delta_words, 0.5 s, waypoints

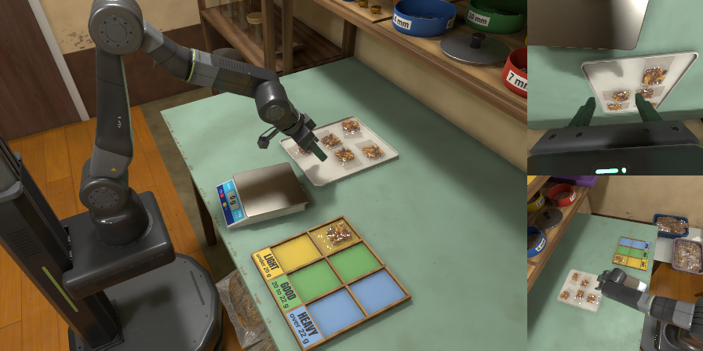R 107 691 842, 50 83 23, -42 0 91, 72. Base. Camera 781, -3 68 73, 100 5 0

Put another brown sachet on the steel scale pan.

R left 16 down 16 away 102 tipaway 0 B500500500
